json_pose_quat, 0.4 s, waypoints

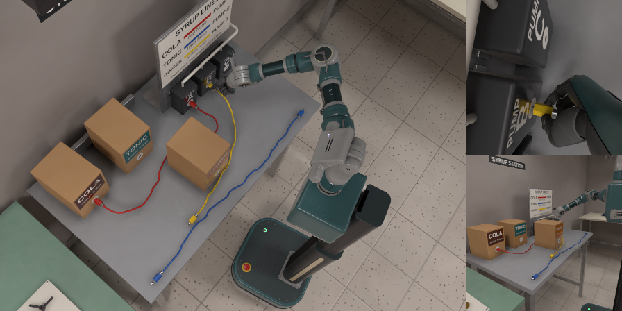R 617 -350 69, 69 42 -59, -17 -69 -70, 0, tips 10 51 117, 13 76 125, 7 45 62, -10 43 56, -22 42 51. Base. Camera 191 578 1665, 11 -40 -91, -88 -46 9
{"arm": {"position": [0.617, -0.350, 0.069], "rotation": [0.325, -0.865, 0.218, -0.315], "gripper": 0.000, "thumb": [0.010, 0.051, 0.117], "index": [0.013, 0.076, 0.125], "middle": [0.007, 0.045, 0.062], "ring": [-0.010, 0.043, 0.056], "little": [-0.022, 0.042, 0.051]}, "base": [0.000, 0.000, 0.000]}

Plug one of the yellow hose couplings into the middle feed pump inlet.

{"arm": {"position": [0.632, -0.346, 0.078], "rotation": [0.329, -0.862, 0.207, -0.325], "thumb": [0.021, 0.078, 0.099], "index": [0.026, 0.016, 0.094], "middle": [0.007, 0.045, 0.063], "ring": [-0.011, 0.042, 0.056], "little": [-0.021, 0.041, 0.051]}}
